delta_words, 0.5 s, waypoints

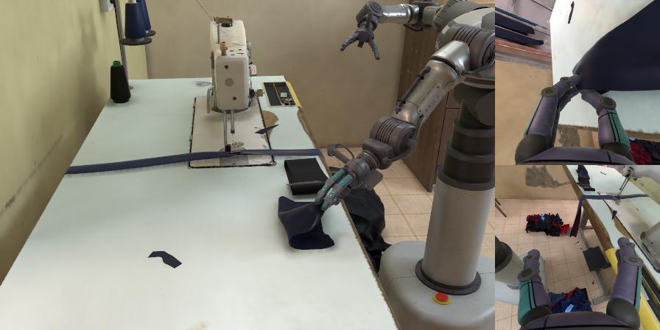R 311 336 1431, -29 44 -85, -95 -26 19, 83, tips 0 -50 96, 8 49 97, -8 49 97. L 120 414 724, -74 44 -51, 17 86 49, 0, tips 0 4 97, 8 -2 98, -8 -2 98. Camera 1232, 0 43 90, 100 1 0

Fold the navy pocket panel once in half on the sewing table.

R right 0 L left 1 up 2 tipnear 4 cw 2 tipright 3t500494497i500506497m500506497
